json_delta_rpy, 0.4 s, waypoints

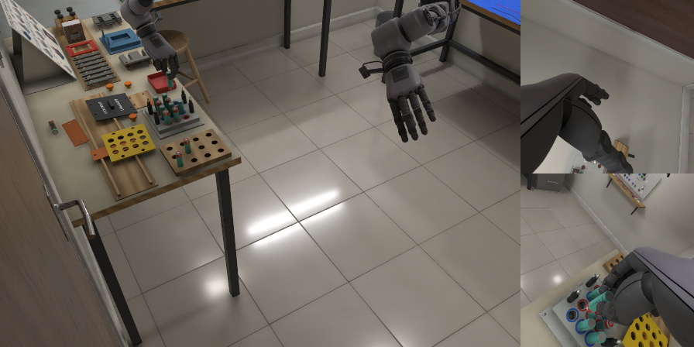R 179 -450 947, 0 -1 -100, 37 93 0, 10, tips 15 34 124, 21 59 125, 5 60 125, -12 42 56, -28 39 51. L 480 331 1126, 34 53 -78, -92 2 -39, 96, tips 15 12 123, 26 -105 124, 5 -106 125, -16 -106 122, -40 -102 103. Base. Camera 1366 306 1778, -68 -25 -69, -33 94 -2

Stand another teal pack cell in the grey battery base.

{"right": {"position": {"x": -9.4, "y": -2.8, "z": -38.2}, "rotation": {"roll": 0.4, "pitch": 0.3, "yaw": -3.4}, "grip": 0.00, "thumb": {"thumb_x": 1.4, "thumb_y": 14.7, "thumb_z": -5.0}, "index": {"index_x": -1.0, "index_y": -7.6, "index_z": -2.8}, "middle": {"middle_x": 0.0, "middle_y": -6.8, "middle_z": -3.1}, "ring": {"ring_x": 0.1, "ring_y": 0.0, "ring_z": -0.1}, "little": {"little_x": 0.4, "little_y": -0.5, "little_z": 0.6}}, "left": {"position": {"x": 0.2, "y": 1.0, "z": 0.6}, "rotation": {"roll": 0.1, "pitch": 0.0, "yaw": 0.0}}, "base": {"forward": 0.1, "left": 0.1, "turn_left": 0.0}}
